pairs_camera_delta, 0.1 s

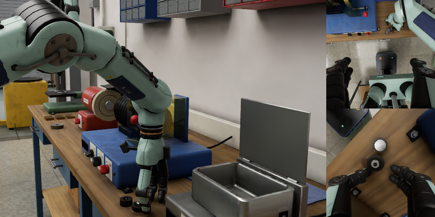R -32 246 945, -1 98 18, 31 -17 94, 48, tips 0 -36 176, 15 36 178, -15 34 178. L -243 -186 887, -1 98 18, 45 16 -88, 152, tips 0 92 177, 15 -91 178, -15 -91 178. Camera 433, 1 -98 -18

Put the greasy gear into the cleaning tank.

R: position x=+0 y=+2 z=+0 rotation rx=-0.2 ry=-0.1 rz=+0.1 grip=+5 thumb thumb_x=+0 thumb_y=-3 thumb_z=+1 index index_x=+0 index_y=+1 index_z=+1 middle middle_x=+0 middle_y=+2 middle_z=+1 | L: position x=+0 y=+0 z=+0
